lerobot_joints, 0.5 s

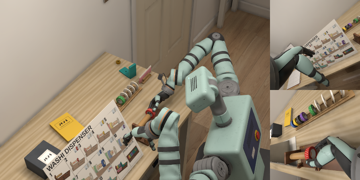R joints 105 96 -79 141 92 -30 158, 480 -89 67, 4 99 -15, 56 -14 -81, 25, tips 14 15 104, 12 67 105, 5 38 53. L joints 166 102 -77 114 165 -141 104, 404 299 317, 0 0 -100, -100 0 0, 81, tips 13 10 103, 18 -89 104, 3 -90 105. Torso joints 60. Base. Camera 92 1209 1533, 24 -67 -70, -95 -33 -1
{"right_j1.pos": 105.0, "right_j2.pos": 95.7, "right_j3.pos": -79.5, "right_j4.pos": 141.4, "right_j5.pos": 91.5, "right_j6.pos": -30.5, "right_j7.pos": 158.4, "right_grip.pos": 31, "right_thumb_x.pos": 14.1, "right_thumb_y.pos": 14.5, "right_thumb_z.pos": 104.5, "right_index_x.pos": 11.8, "right_index_y.pos": 67.3, "right_index_z.pos": 105.2, "right_middle_x.pos": 5.0, "right_middle_y.pos": 37.6, "right_middle_z.pos": 52.9, "left_j1.pos": 165.7, "left_j2.pos": 102.4, "left_j3.pos": -76.8, "left_j4.pos": 114.2, "left_j5.pos": 164.6, "left_j6.pos": -140.6, "left_j7.pos": 104.2, "left_grip.pos": 100, "left_thumb_x.pos": 12.7, "left_thumb_y.pos": 10.4, "left_thumb_z.pos": 103.3, "left_index_x.pos": 17.8, "left_index_y.pos": -89.1, "left_index_z.pos": 104.3, "left_middle_x.pos": 3.4, "left_middle_y.pos": -89.6, "left_middle_z.pos": 105.2, "t1.pos": 60.4, "forward.pos": 0.0, "left.pos": 0.0, "turn_left.pos": 0.0}

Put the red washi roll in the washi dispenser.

{"right_j1.pos": 106.6, "right_j2.pos": 89.8, "right_j3.pos": -78.6, "right_j4.pos": 140.9, "right_j5.pos": 85.9, "right_j6.pos": -36.2, "right_j7.pos": 169.9, "right_grip.pos": 13, "right_thumb_x.pos": 14.3, "right_thumb_y.pos": 24.2, "right_thumb_z.pos": 103.4, "right_index_x.pos": 12.9, "right_index_y.pos": 56.3, "right_index_z.pos": 104.2, "right_middle_x.pos": 5.1, "right_middle_y.pos": 37.7, "right_middle_z.pos": 52.8, "left_j1.pos": 165.6, "left_j2.pos": 102.4, "left_j3.pos": -76.8, "left_j4.pos": 114.2, "left_j5.pos": 164.5, "left_j6.pos": -140.5, "left_j7.pos": 104.1, "left_grip.pos": 100, "left_thumb_x.pos": 12.7, "left_thumb_y.pos": 10.4, "left_thumb_z.pos": 103.3, "left_index_x.pos": 17.8, "left_index_y.pos": -89.1, "left_index_z.pos": 104.3, "left_middle_x.pos": 3.4, "left_middle_y.pos": -89.5, "left_middle_z.pos": 105.2, "t1.pos": 60.3, "forward.pos": 0.1, "left.pos": 0.2, "turn_left.pos": 0.0}
